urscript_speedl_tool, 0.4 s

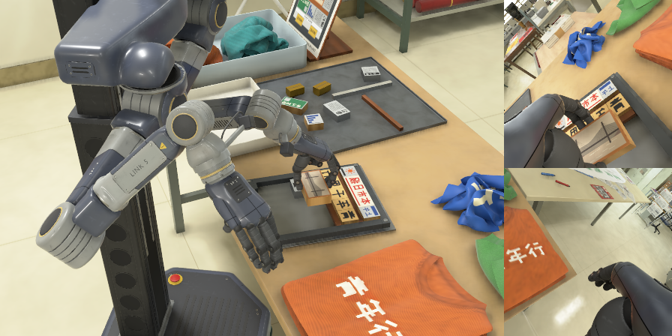R -31 802 860, 0 100 1, 72 1 -69, 96, tips 15 -12 123, 21 106 124, 4 106 125, -13 107 122, -28 104 102. L 108 967 1232, -1 100 1, -98 0 -19, 52, tips 15 -13 125, 24 -79 125, 6 -79 125, -10 -43 56, -22 -41 51. Base. Camera 1063, -2 60 80, 100 4 0

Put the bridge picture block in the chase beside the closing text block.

speedl(in_tool([0.002, -0.010, -0.005, -0.01, 0.00, 0.00]), a=5) # right
rq_move(0) # right
set_thumb([0.000, 0.000, 0.000]) # right
set_index([0.000, 0.000, 0.000]) # right
set_middle([0.000, 0.000, 0.000]) # right
set_ring([0.000, 0.000, 0.000]) # right
set_little([0.000, 0.000, 0.000]) # right
speedl(in_tool([-0.008, 0.003, -0.002, 0.02, 0.01, -0.02]), a=5) # left
rq_move(158) # left
set_thumb([0.000, 0.000, 0.000]) # left
set_index([0.000, 0.000, 0.000]) # left
set_middle([0.000, 0.000, 0.000]) # left
set_ring([0.000, 0.000, 0.000]) # left
set_little([0.000, 0.000, 0.000]) # left
set_base([-0.004, 0.005, 0.000])
